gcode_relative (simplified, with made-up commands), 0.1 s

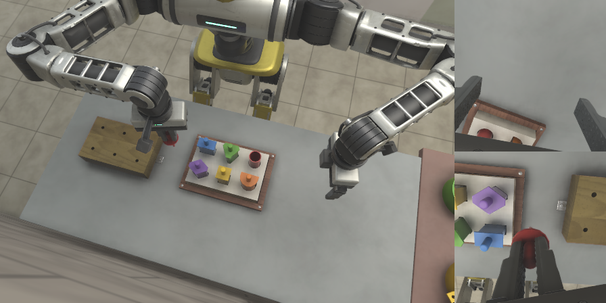R 364 -69 202, 0 -1 -100, 28 -96 1, 12. L 352 328 161, 0 -1 -100, 99 16 0, 100. Base. Camera 635 169 895, -35 -12 -93, -25 97 -3

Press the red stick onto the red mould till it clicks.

T1 G91 G1 X-4.2 Y23.7 Z-0.5 A0.0 B0.0 C0.0 S7.5
T2 G91 G1 X1.4 Y8.1 Z0.0
